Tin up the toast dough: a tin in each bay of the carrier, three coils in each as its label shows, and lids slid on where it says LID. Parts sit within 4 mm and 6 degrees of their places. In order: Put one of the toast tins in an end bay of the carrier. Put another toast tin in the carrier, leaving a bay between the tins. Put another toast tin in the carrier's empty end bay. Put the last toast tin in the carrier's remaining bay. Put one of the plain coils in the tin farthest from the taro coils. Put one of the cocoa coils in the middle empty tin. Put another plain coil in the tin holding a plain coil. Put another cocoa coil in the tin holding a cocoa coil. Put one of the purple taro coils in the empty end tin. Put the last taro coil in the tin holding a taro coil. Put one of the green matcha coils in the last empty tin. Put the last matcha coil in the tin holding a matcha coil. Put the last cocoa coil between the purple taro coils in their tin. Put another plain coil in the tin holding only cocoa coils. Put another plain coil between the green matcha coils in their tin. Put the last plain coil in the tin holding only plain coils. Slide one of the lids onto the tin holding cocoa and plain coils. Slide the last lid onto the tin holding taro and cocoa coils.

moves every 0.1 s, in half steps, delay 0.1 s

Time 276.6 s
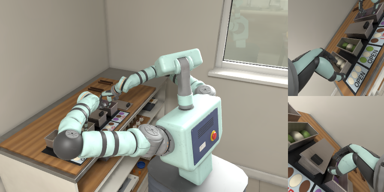C528 R442678557480598508412478542027t513520604i518558606m504559605e536632582 L425667485500600500576500435026t513487605i512435605m506463562e442620394

R557496583e574500536
R557498583503500500500e572504531
R557500583e573504526
R555506582e568504520
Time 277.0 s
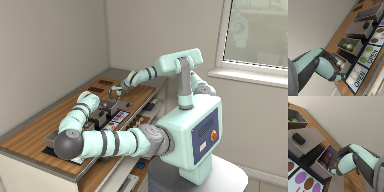C528 R454677575479597509412478541026t513520604i518558606m504559605e553632591 L425667485500600500576500435026t513487605i512435605m506463562e442620394

R554512580e568510518
R553520579
R546534568
R537544555
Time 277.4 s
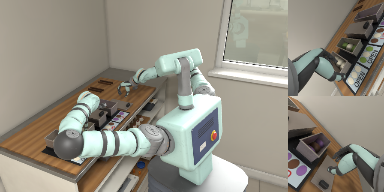C528 R466681594479597509412477541026t513520604i518558606m504559605e568634595 L425667485500600500576500435026t513487605i512435605m506463562e442620394

R523546533
R512540514
R505522503
hold
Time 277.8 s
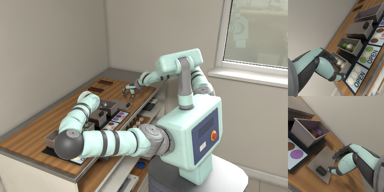C528 R471691602480597509412478541026t513520604i518558606m504559605e574639596 L425667485500600500576500435026t513487605i512435605m506463562e442620394

hold
hold
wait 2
R499496498
hold
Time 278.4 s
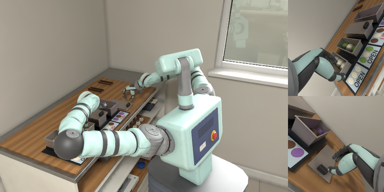C528 R471692602480597509412478541026t513520604i518558606m504559605e574639596 L425667485500600500576500435026t513487605i512435605m506463562e442620394

hold
hold
R503516497501500502500t500498500i499502500m500502500
R506534498
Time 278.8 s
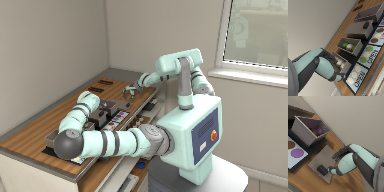C528 R471692602479597509412477541026t513520604i518559606m504559605e573639596 L425667485500600500576500435026t513487605i512435605m506463562e442620394

R504538499
R502538499
R502532499
R503522497
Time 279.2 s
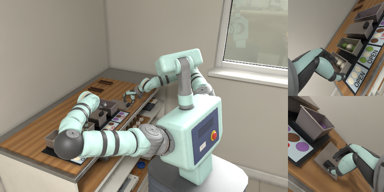C528 R471701602479597510412477541030t513518604i517560606m504561605e573644596 L425667485500600500576500435026t513487605i512435605m506463562e442620394

R503512497
hold
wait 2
Rt500506500i500493500m500495500
Rt500511500m500489500
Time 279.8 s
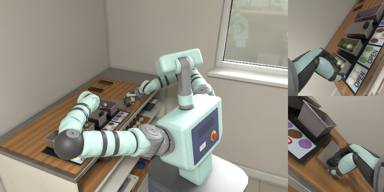C528 R471704602479597510412477541030t513518604i517560606m504561605e573647597 L425667485500600500576500435026t513487605i512435605m506463562e442620394

Rt500508500i500493499
Ri500494499m500495500
Rt500502499i500497499m500500499
Rt501513495i500491497m500497498
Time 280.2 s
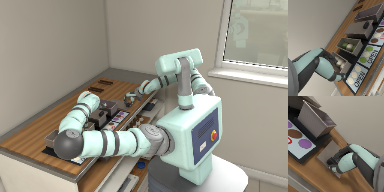C528 R471704602479597510412477541014t513526605i517552605m503552605e573647597 L425667485500600500576500435026t513487605i512435605m506463562e442620394

Rt503525489i500484493m500492496
Rt503529485i499481491m500490495
Rt503527487
Rt503527487i496481492m501490496
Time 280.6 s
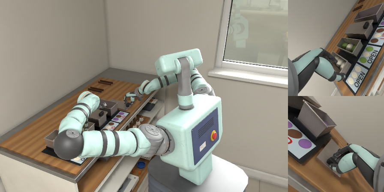C528 R471704602479597510412477541009t513529603i523549604m503552604e573647597 L425667485500600500576500435026t513487605i512435605m506463562e442620394

Rt504528486i492483492
Rt504527487
Rt505524489i498484493
R502492499t505521491i498485494m500491496
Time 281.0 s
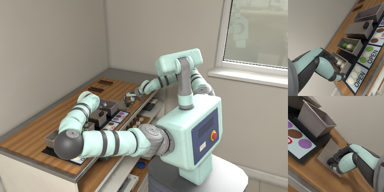C528 R471704602479597510412477541009t511529603i519549605m504551605e573647597 L425667485500600500576500435026t513487605i512435605m506463562e442620394

R503488500t505520492i497487494m500492496
R503480500t505518493i497487495e496484498
R502472499t505517494i499488495m500493497
R500464497m500495498
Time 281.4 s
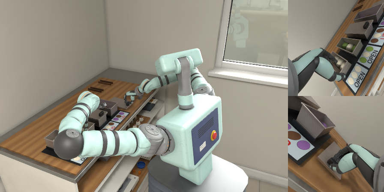C528 R471701602479597510412477541009t513529604i517550605m504550604e573645596 L425667485500600500576500435026t513487605i512435605m506463562e442620394

R502454499t503517493
R503442497
R505432490
R509428474t502519493i499485494m501494498
